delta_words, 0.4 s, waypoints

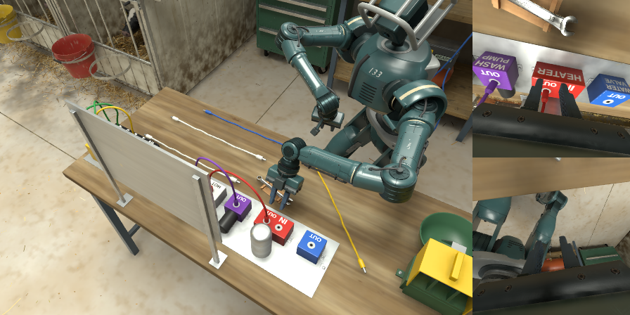R 304 978 976, 19 91 38, -89 0 45, 30. L 78 977 626, -24 91 -35, 81 -1 -59, 30. Base. Camera 1889, -5 76 65, 100 6 0

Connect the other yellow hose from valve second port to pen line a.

R right 0 L right 0 B516486553
